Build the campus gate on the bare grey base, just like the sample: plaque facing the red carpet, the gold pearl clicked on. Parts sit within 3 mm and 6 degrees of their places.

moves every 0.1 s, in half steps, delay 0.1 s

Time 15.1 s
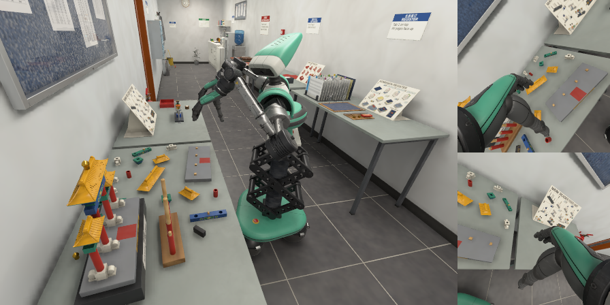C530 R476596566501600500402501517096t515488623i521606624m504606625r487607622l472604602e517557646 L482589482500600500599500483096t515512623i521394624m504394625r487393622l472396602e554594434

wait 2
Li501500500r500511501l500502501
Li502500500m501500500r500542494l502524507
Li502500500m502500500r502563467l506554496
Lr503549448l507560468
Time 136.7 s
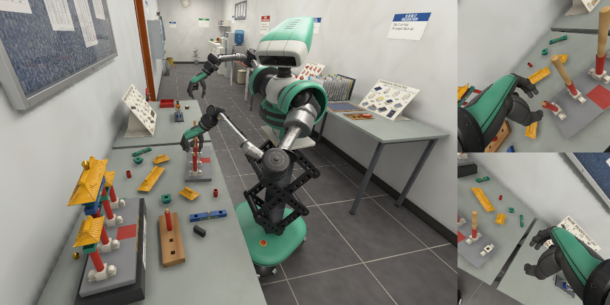C530 R458589571500600500405500470041t515519624i524575625m506575625r490540566l479539559e540543641 L464623474499600502600501491037t515479625i524427626m506427625r490460565l478461559e545602411

L488492394498492500500e543470461
L487500388498492500500
L485502385498490500500
L485504387500490500500
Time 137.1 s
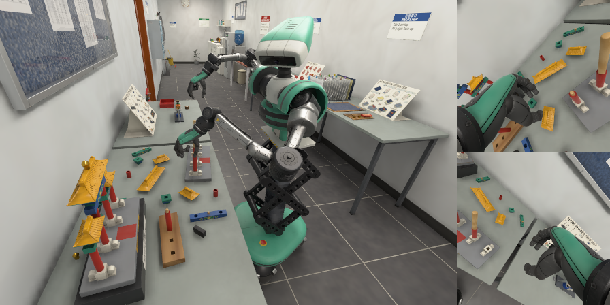C530 R458589570500600500405500470041t515519624i524575625m506575625r490540566l479539559e540543641 L461620454499600501600501497037t515479625i524427626m506427625r490460566l478461559e552596404

L485504387500492500500
L487504386500492500500
L487504386498490500500
L487504388498490500500
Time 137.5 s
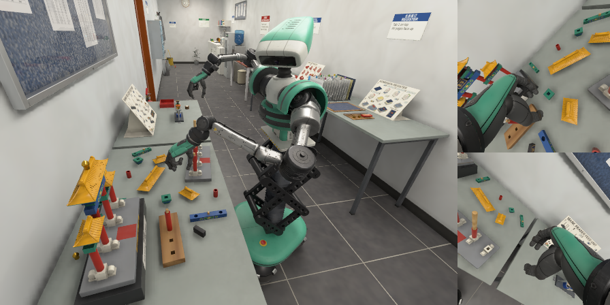C530 R458589570500600500405500470041t515519624i524575625m506575625r490540566l479539559e540543641 L458622434500600501600500502038t515479625i524427626m506427625r490460566l478461559e559593399

L485504387498490500500
L485506389498492500500
L488510396498492500500
L490518410500492500500
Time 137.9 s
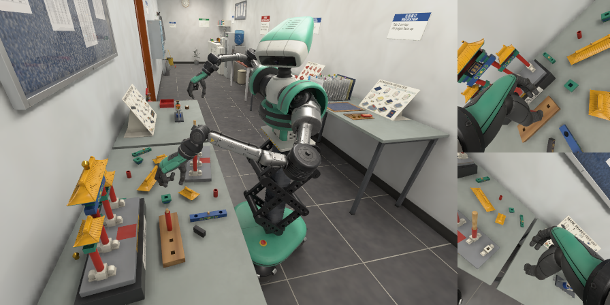C530 R458589570500600500405500470041t515519624i524575625m506575625r490540566l479539559e540543641 L455623410500600500600499509038t515479625i524427626m506427625r490460566l478461559e561590398

L492528429498494500500
L493536453498496500500
L497536477e500502500
L499526492
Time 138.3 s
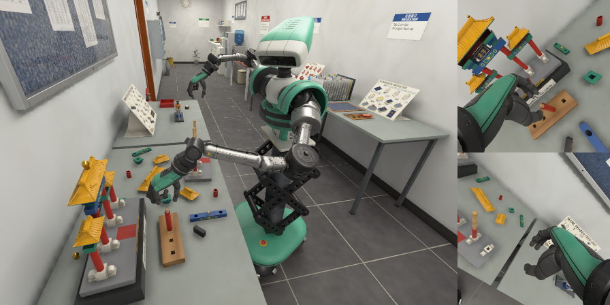C530 R458589570500600500405500470041t515519624i524575625m506575625r490540566l479539559e540543641 L452628392501600500599499514038t515479625i524427626m506427625r490460566l478461559e560591399

L500512498
hold
L502500500
hold
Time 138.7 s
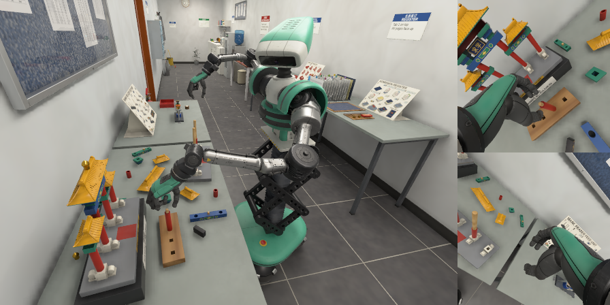C530 R458589570500600500405500470041t515519624i524575625m506575625r490540566l479539559e540543641 L452632391501600500599499514038t515479625i524427626m506427625r490460566l478461559e560591399

L500506500
L498520500500500502500
L500538500
L500550500
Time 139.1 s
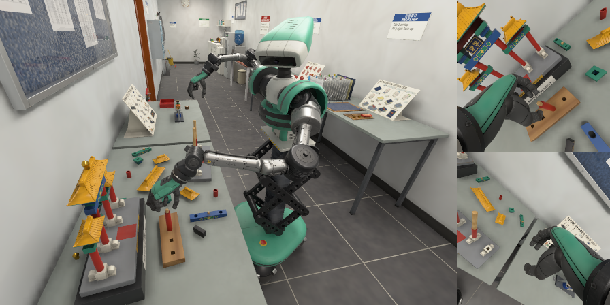C530 R458589570500600500405500470041t515519624i524575625m506575625r490540566l479539559e540543641 L452634391501600500599499514038t515479625i524427626m506427625r490460566l478461559e560592399

L500556500
L500554500
L500546500t500497500i500503500m500501500l501500500
L500532502t501493499i499505499m500503499r500500499l501500499
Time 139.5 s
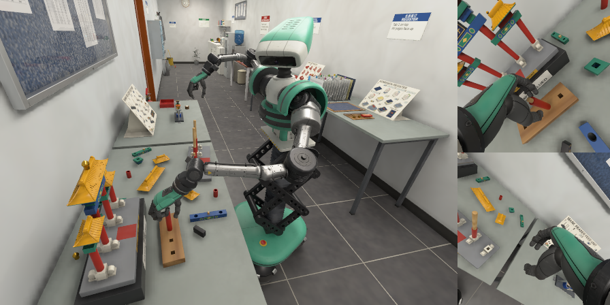C530 R458589570500600500405500470041t515519624i524575625m506575625r490540566l479539559e540543641 L452646391500600500599500514037t515479625i524427626m506427625r490460566l478461559e560595400

L502518500t500497500i500503500m500502500r500500501l501500500
Li500501500m500502500r500500501
Ll500500501
L500498500t500501500
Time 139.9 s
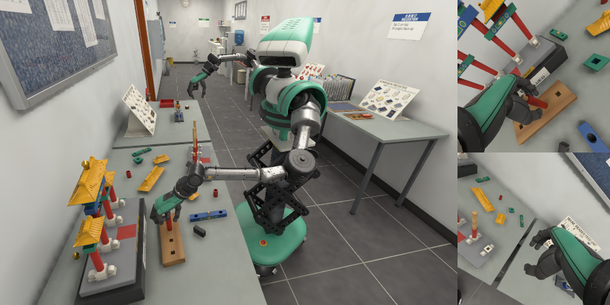C530 R458589570500600500405500470041t515519624i524575625m506575625r490540566l479539559e540543641 L452649391500600500599500514031t515476625i524431626m506430625r490460566l479461560e561597401

Lt500495500i500506500m500505500
hold
Lt500494500i500507500m500505500
Lt500495500i500507500m500505500
Lt500495500i500507500m500505500
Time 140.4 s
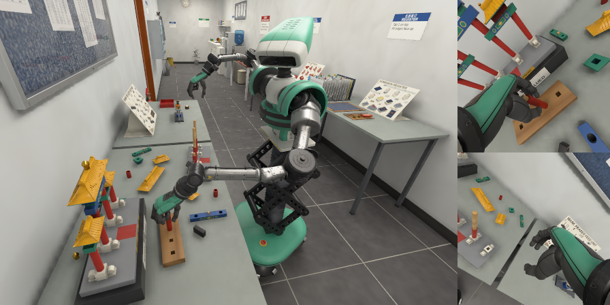C530 R458589570500600500405500470041t515519624i524575625m506575625r490540566l479539559e540543641 L452649391500600500599500514019t515470625i524438626m506435625r490460567l479461560e561597401

Lt500495500m500505500
Lt500500499i499501499m500505500
Lt500496499i499505499m500501500
L500500500t501491498i499507498m500501499r500500499l500500499
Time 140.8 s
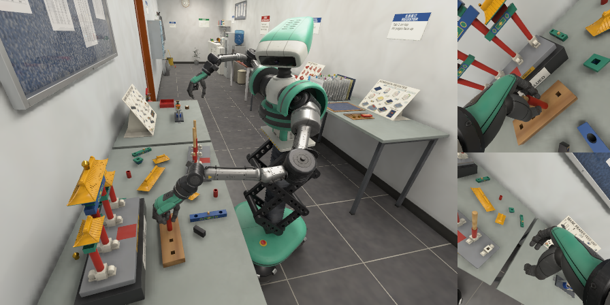C530 R458589570500600500405500470041t515519624i524575625m506575625r490540566l479539559e540543641 L452649391500600500599500514014t515470625i524441626m506441626r490460567l479461560e560597401

Lt501488497i499507498m500501498r500500497l501500497
Lm500502499
Lt502490497m500503499r500500497l501499497
Li498507498r500500497
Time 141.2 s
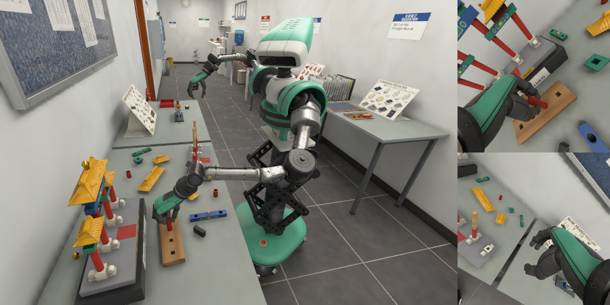C530 R458589570500600500405500470041t515519624i524575625m506575625r490540566l479539559e540543641 L452649391500600500599500514012t514467624i524441626m507440625r490460564l479461557e560597401

Lr500500497l500500498
Lr500500497l500500498
R488494497 L500484500
R465484492 L500458500t503490497i499508497r500499497l500499498
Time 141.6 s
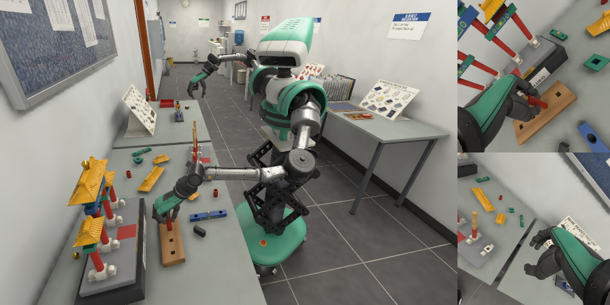C530 R458589570500600500405500470041t515519624i524575625m506575625r490540566l479539559e540543641 L452649391500600500599500514012t514467624i524441626m507440625r490460560l479460554e560597401

R441474489 L500426498
R427468485 L500402500
R428466481 L500388500t503489497r500499498l500499498
R438470483 L502384502m499504498
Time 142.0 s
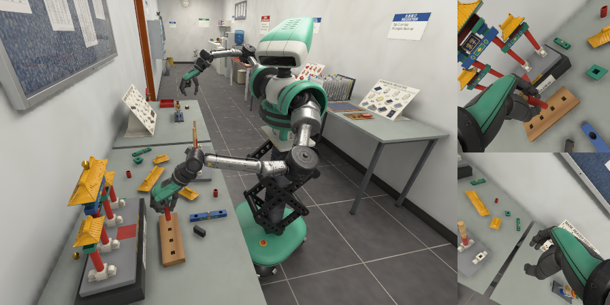C530 R446584568501600500405501470041t515519624i524575625m506575625r490540566l479539559e532536636 L452633391500600499599500514011t514468624i525442626m507441625r490459558l478459552e561593399

R457478489 L507388513t503488496i498508497r500499499
R478488495 L513396528t503487496i498509497r500498499
L524414549500498500500e507472491
R502500502500498500500 L534432568e520476488
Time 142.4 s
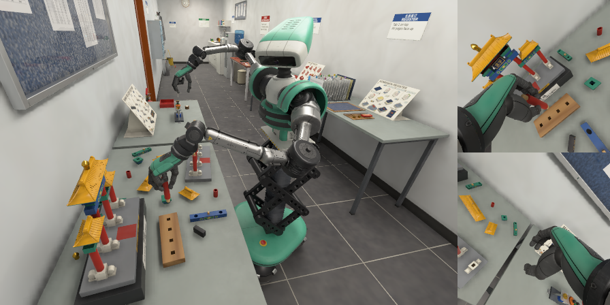C530 R438580566501600500405501470041t515519624i524575625m506575625r490540566l479539559e526529629 L454611395500600499599500514011t515467624i525442626m506441624r490457556l478458551e559587397

L542454586e525482489
R502500500500500500500 L547474596502498498500
L548482602
L552486607502498498500
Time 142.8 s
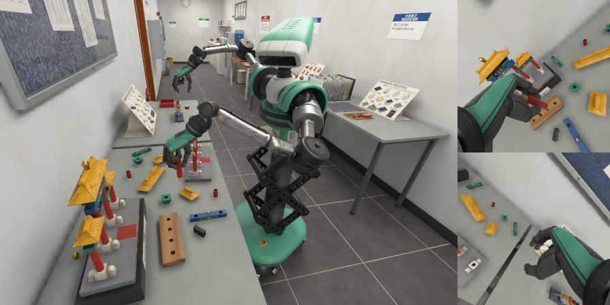C530 R439580566501600500405501469041t515519624i524575625m506575625r490540566l479539559e526529629 L463602412499600499599501516011t515467624i525442626m506441624r490457556l478458551e564583395

L552484607
L552484609500498500500
L550484609
L552486609502498498500
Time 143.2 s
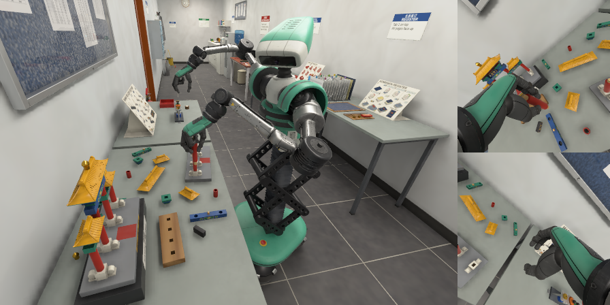C530 R439580566501600500405501470041t515519624i524575625m506575625r490540566l479539559e527529629 L474599433499600499598501518011t515467624i525442626m506441624r490457556l478458551e565583395

L552486607502498498500
L552486607
L548484608500498498500e426508528
L545484612e416486528
